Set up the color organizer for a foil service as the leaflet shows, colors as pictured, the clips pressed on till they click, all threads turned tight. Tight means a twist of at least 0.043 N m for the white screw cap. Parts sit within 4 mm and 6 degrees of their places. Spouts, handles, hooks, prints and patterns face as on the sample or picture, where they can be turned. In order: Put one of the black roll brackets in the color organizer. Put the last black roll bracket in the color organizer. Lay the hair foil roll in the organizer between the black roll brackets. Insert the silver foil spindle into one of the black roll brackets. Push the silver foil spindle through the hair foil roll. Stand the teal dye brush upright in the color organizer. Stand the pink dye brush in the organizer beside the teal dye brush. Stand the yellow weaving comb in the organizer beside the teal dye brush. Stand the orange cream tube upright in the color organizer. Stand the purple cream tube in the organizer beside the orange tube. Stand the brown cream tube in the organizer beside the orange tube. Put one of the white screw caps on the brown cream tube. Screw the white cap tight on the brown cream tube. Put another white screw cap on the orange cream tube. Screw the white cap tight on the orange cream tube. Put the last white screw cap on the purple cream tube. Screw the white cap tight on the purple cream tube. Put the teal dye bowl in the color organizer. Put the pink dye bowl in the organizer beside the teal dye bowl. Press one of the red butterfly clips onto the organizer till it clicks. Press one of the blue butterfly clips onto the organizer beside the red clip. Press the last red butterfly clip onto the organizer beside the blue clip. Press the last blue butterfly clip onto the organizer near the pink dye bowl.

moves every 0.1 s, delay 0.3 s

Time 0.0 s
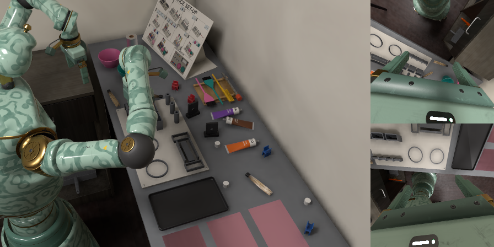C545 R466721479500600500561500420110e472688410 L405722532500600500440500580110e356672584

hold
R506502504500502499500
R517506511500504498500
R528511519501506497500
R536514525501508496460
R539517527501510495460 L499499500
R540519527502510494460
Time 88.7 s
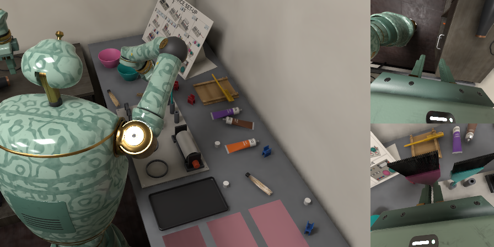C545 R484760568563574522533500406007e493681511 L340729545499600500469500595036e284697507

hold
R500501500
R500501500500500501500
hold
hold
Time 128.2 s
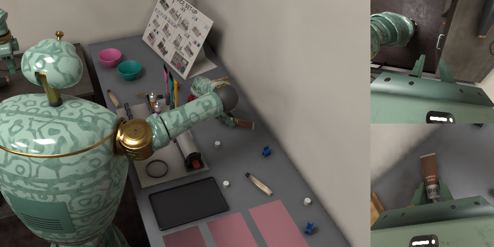C545 R553788540563577489483500402033e535709485 L340729545499600500469500595036e284696507

hold
R500490500500500500497
R499480500501500500500
R497466501502502500497
R494456501504504499497
R492448502505505499500
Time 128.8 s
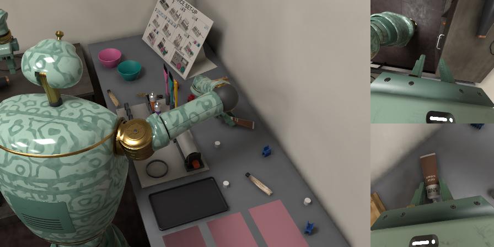C545 R553786540563577489483500402033e535709485 L340729545499600500469500595036e284696507

R491445502505506499500
R490445503505506499500
R488445503507507499500
R482449505511512498500
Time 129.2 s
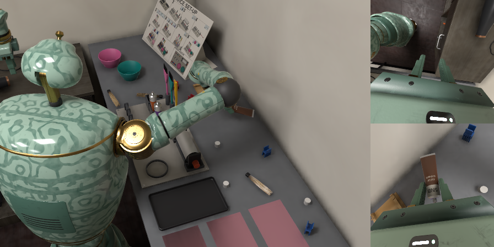C545 R551767541563577490478506403033e535700482 L340729545499600500469500595036e284696507

R473455507515517497500
R464463511520521497500
R460469513524524497500
R457472513526526497500e484491518
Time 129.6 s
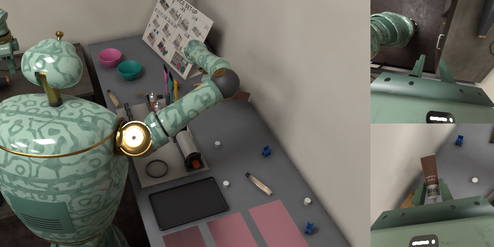C545 R544746542563577492464519409033e533689479 L340728545499600500469500595036e284696507

R457472512526527497500
R457473512526526498500
R457472512526526498500e473479516
R457472512526526499500e468476516
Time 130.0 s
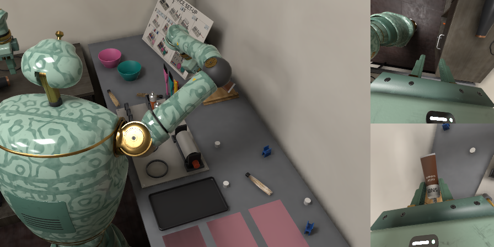C545 R527733547564576496439548438033e527683485 L340729545499600500469500595036e284696507

R457472512527526499500e466476514
R458474512526526499500e467482514
R457474513527526500500e465483514
R457479513527526500500e465486513
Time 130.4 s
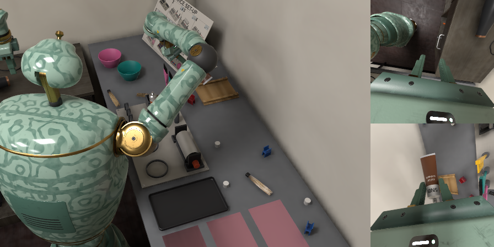C545 R509722552565576500425564485033e516675492 L340729545499600500469500595036e284696507

R457487512527525501500e466491514
R457499512526525501500e468499516
R459512512526525501500e471506519
R461526511525523501500e474512521
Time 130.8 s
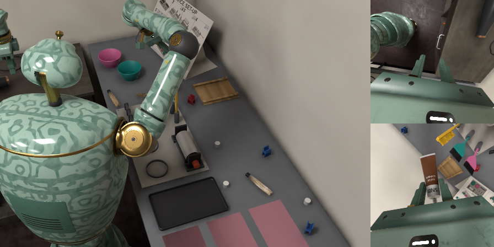C545 R491713558566575504430560538033e502668497 L340728545499600500469500595036e284696507

R464536510523521502500e479520523
R468543509521519502500e481525523
R471547508519517502500e482529523
R481550505512511502500e490531520
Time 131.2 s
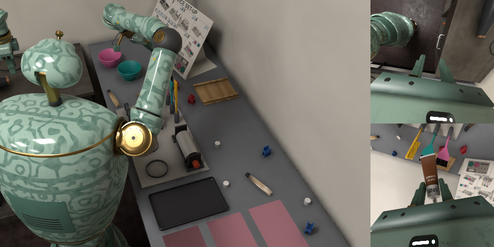C545 R474719563567573508449538577033e489670505 L340729545499600500469500595036e284696507

R491551502506506501500
R498546500
R500537499
R500521499
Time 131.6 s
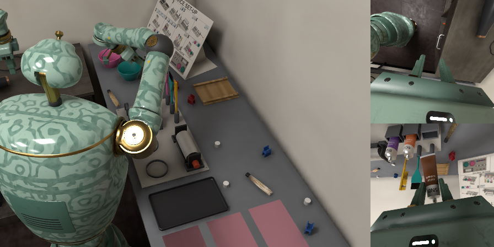C545 R464739566568573510466518592033e482682514 L340729545499600500469500595036e284696507

R500507499
hold
hold
R500502500500500501500
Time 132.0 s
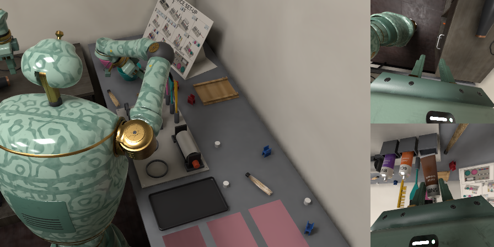C545 R464752566568573510468517593033e483691518 L340729545499600500469500595036e284696507

R501505500
R501506500
R500505501502499501500
R500503500504499501500
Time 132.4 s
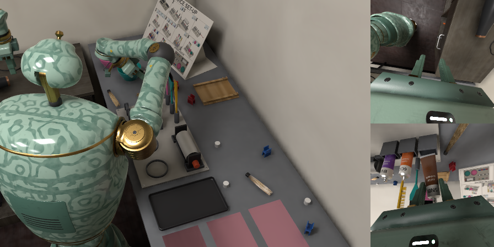C545 R464753566567573510467517593033e483692518 L340729545499600500469500595036e284696507

R501501497505500502500
R501501495506500502500e508496497
R501501495506500502500e508494496
R501501495506500502500
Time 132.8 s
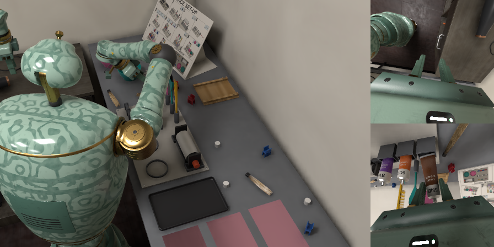C545 R464755566566574513466513593033e484693519 L340729545499600500469500595036e284696507

R501501495506500502500
R502505495505500502500
R502509496
R501514497501500501500
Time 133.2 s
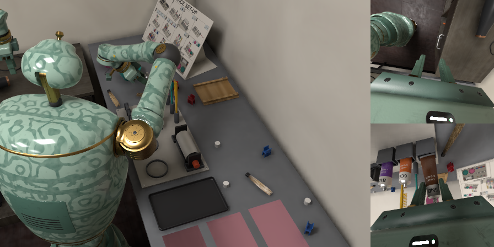C545 R464756564564574520466504594033e488692517 L340729545499600500469500595036e284697507

R500517499
R500520499
R500519499
R500512499
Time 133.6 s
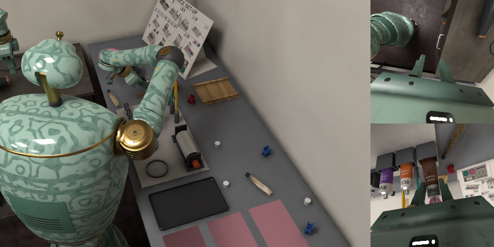C545 R465760563563574523466500594033e491694517 L340729545499600500469500595036e284697507

hold
hold
hold
R500500500500500500511
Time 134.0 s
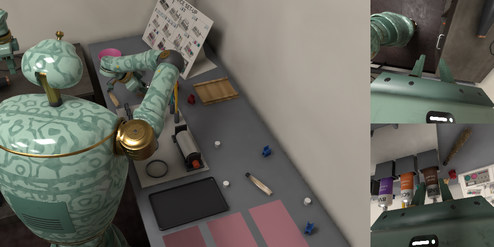C545 R465767563563574523466500594033e491699519 L340729545499600500469500595036e284697507

hold
hold
hold
hold
hold
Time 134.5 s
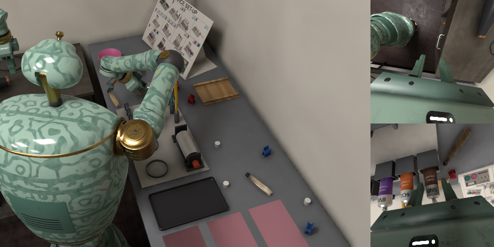C545 R465767563563574523466500594044e491699519 L340729545499600500469500595036e284697507

R496495498
R492489496
R487482494
R484475493
R489467493499499500500
R500460492496496500500
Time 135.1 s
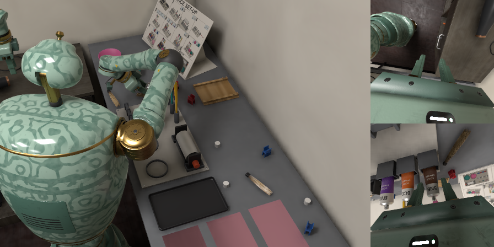C545 R463765562563575523466500594044e490698519 L340729545499600500469500595036e284697507

R516460486489489501500
R529463479483482503500
R537466475480478504500
R539468473480476504496
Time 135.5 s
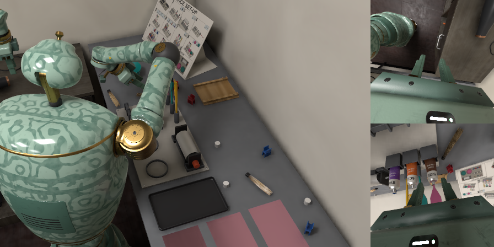C545 R459752559562575523464502593044e488689516 L340729545499600500469500595036e284697507

R539472473480475504500
R541477472481473505500
R542482471481472505500
R542486471482471505500
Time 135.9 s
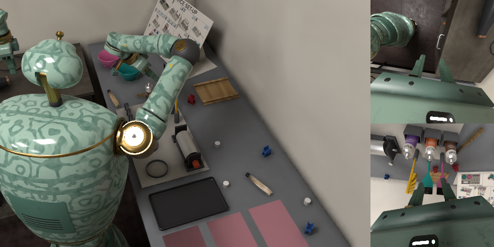C545 R473737550552583519438522575040e506678502 L340729545499600500469500595036e284697507

R541491472483471506500
R541499472484470507500
R539516473486472506500
R535532475489474506500e530535465
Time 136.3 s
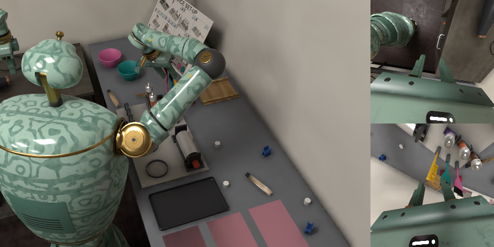C545 R490729539539591515413532538040e523676483 L340729545499600500469500595036e284697507

R531541478491477505500e526541471
R530545480492478505500
R528546480492478505500
R528545480493478506500e513540470
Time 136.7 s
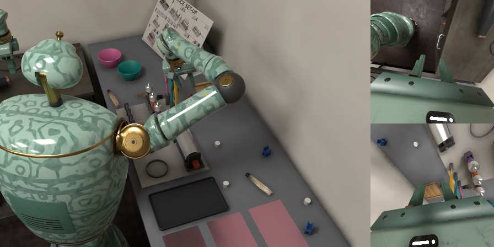C545 R506735528525596509404526494040e537686466 L340728545499600500469500595036e284697507

R528545480494478506500e510540469
R528545480495479506500e507534470
R528545480496478506500e502529471
R528544480496478506500
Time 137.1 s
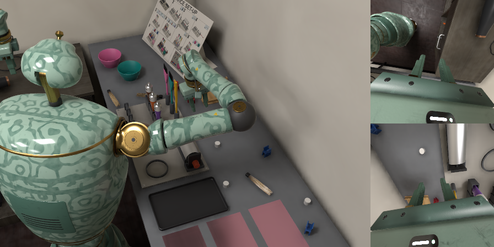C545 R518754520515599505409516461040e544703453 L340729545499600500469500595036e284696507

R524538483497481505500
R519529487498485505500
R511517492499491503500
hold
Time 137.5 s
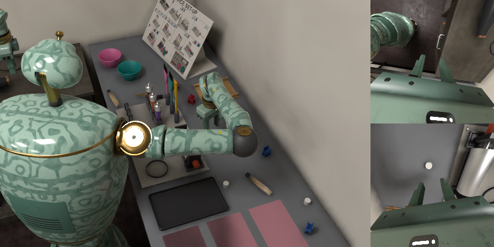C545 R530773512505600501425504434040e546715441 L340729545499600500469500595036e284697507

hold
hold
hold
hold
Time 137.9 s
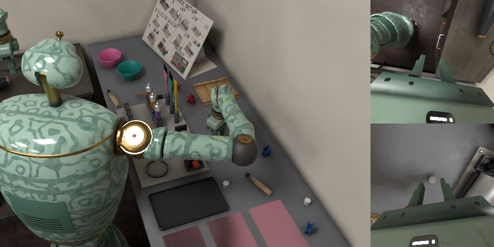C545 R536781509500600499435499424040e546718437 L340728545499600500469500595036e284697507

R499499500
hold
R499500500
hold
hold
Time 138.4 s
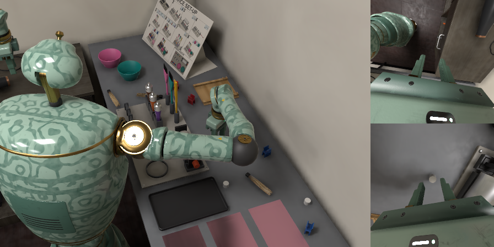C545 R535781509500600499435500424040e546718437 L340729545499600500469500595036e284697507

R500508499
R500517498
R500521498
R500519499
R500512500
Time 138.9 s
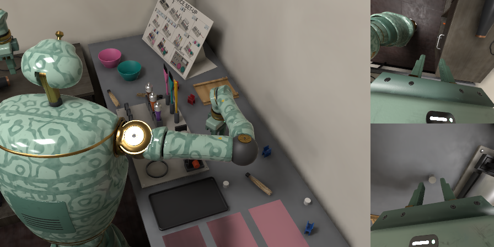C545 R535783509500600499435500424040e546718437 L340729545499600500469500595036e284696507

hold
hold
R500499500500499500472
hold
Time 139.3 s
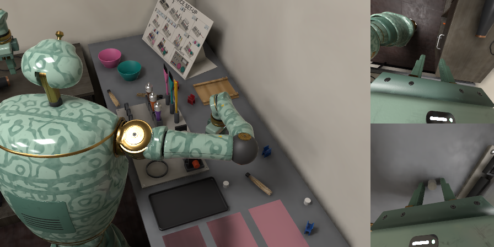C545 R535790509500600499435499424040e546718439 L340729545499600500469500595036e284697507

hold
hold
hold
hold
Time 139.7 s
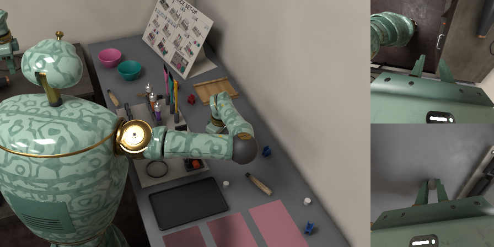C545 R535790509500600499436499423020e546718439 L340729545499600500469500595036e284696507

R499491500
R498481501500499500500
R493470505500495500500
R486464510500491500500
R479459516500487500500
R475457519500485500500
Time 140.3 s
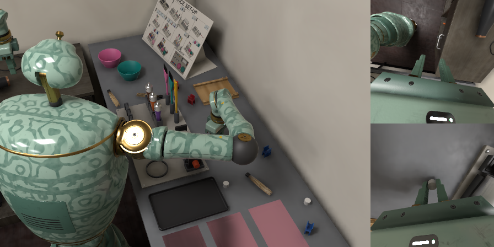C545 R535785509500600499437500423020e546718438 L340729545499600500469500595036e284697507

R474456520500483500500
R474456520500483500500e499481529
R474457520500483500500
R474458519500484501500
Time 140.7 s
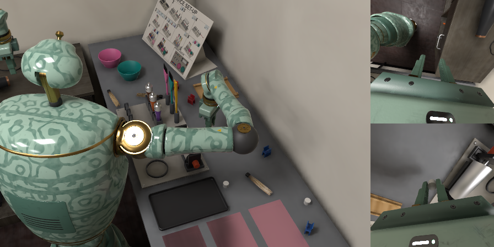C545 R526768516501600500452500412020e546713444 L340729545499600500469500595036e284696507

R474456520500484501500
R475457520500484500500
R474457520500483500500
R473460521500483500500
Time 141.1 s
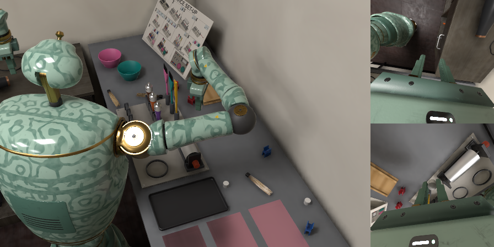C545 R515750524500600500475500403020e544705456 L340729545499600500469500595036e284697507

R472470521500482500500
R471482522500482500500
R471492522500481500500
R471498522500481501500
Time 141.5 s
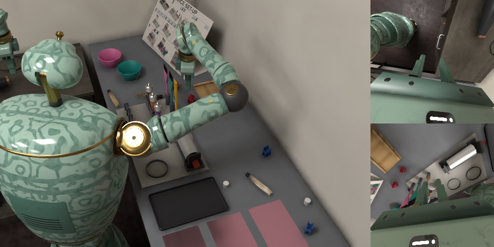C545 R504733532501600499499499400020e539693468 L340729545499600500469500595036e284697507

R471500522501481501500
R471502523501481500500
R471504523501482500500
R471508522500482500500
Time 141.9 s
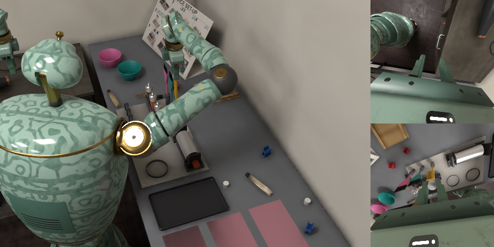C545 R491730541500600499526499404020e531687480 L340729545499600500469500595036e284697507

R471517522500481501500
R471526522501481501500
R471532522501481500500
R472534521501482500500
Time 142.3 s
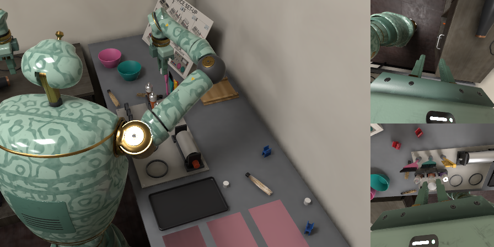C545 R479732551501600499551498414020e523686492 L340729545499600500469500595036e284697507

R477533518501486500500
R484529513501490500500
R492517506500494500500
R498506501
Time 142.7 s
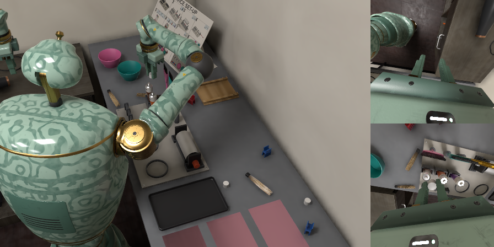C545 R467746560501600499572499431020e514691503 L340729545499600500469500595036e284697507

hold
hold
hold
hold
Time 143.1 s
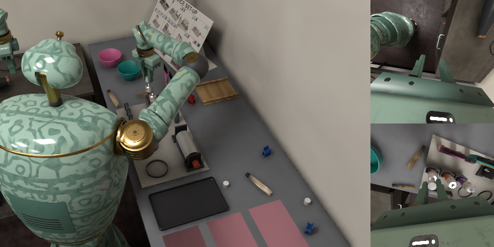C545 R464752563501600499577499436020e511695507 L340729545499600500469500595036e284697507

R501500499
hold
hold
R500499499
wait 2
R499501498
R499503498501500500500
R500504499
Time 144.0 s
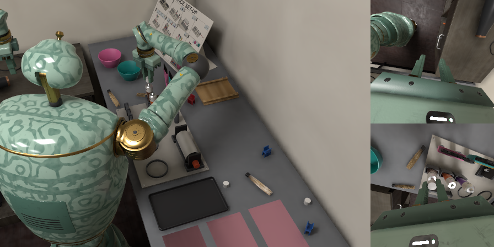C545 R464752562501600499577499436020e511695507 L340729545499600500469500595036e284697507

R501504500
R502504500
R502504501
R501504500
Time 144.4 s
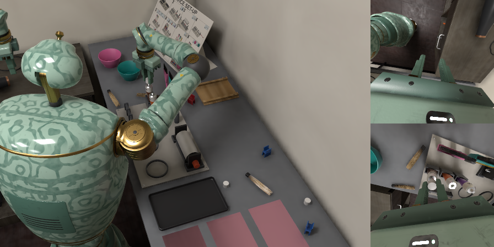C545 R464753562501600500577499436020e512695507 L340729545499600500469500595036e284697507

R499504499
hold
hold
hold
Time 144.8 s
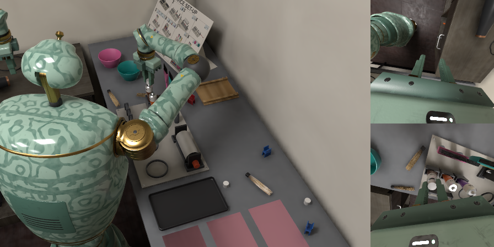C545 R465755562501600500577499436020e512696507 L340729545499600500469500595036e284697507

R499500500500506501506
R499501500500515501500
R499501500500532501500
R499501499500548500500
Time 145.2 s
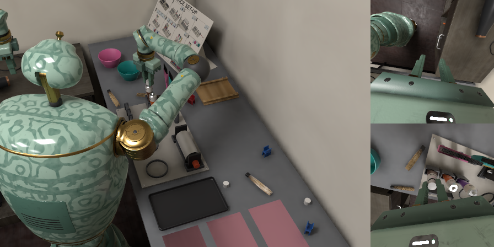C545 R464755562501600500576499435020e512697507 L340729545499600500469500595036e284697507

R500501499500556500500
R500501499500558500500
R500501500500559500500
R500501500500558500500
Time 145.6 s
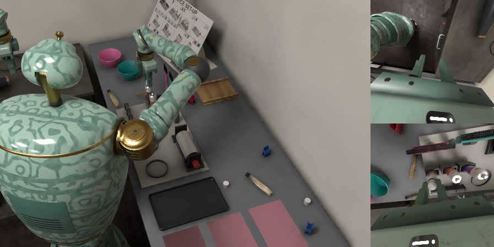C545 R464756562500600500535500406020e512698508 L340729545499600500469500595036e284697507

R500501499501558500500
R500501499501558500500
R500501499500559500500
R500501500500558499500
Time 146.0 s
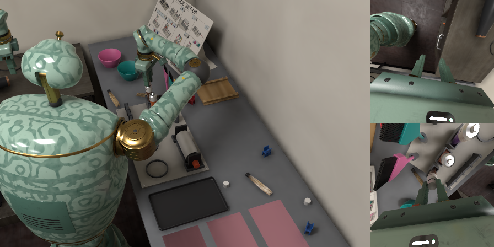C545 R464756562500600499454500411020e513701508 L340729545499600500469500595036e284697507

R500500500500559499500
R500500499500558499500
R501500499500558500500
R501500499500557500500
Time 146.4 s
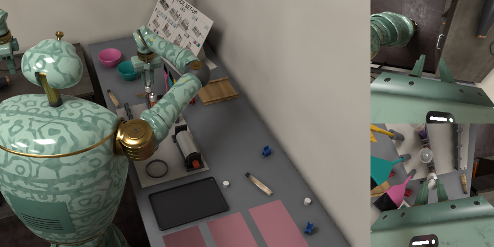C545 R464756562500600500403500475020e513703508 L340729545499600500469500595036e284697507

R500500500500557499500e500511501
R500500500500558499500
R500500499500559499500
R500500499500558499500
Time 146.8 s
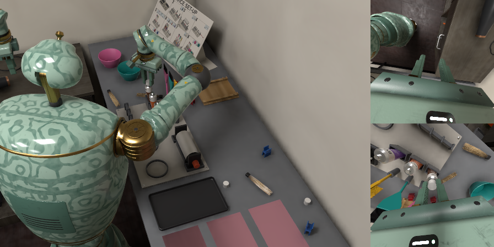C545 R464756562500600499416500554020e513707509 L340729545499600500469500595036e284697507

R500500499500558499500
R500500500500558500500
R500499500501558500500
R500499499501555500511e498514502
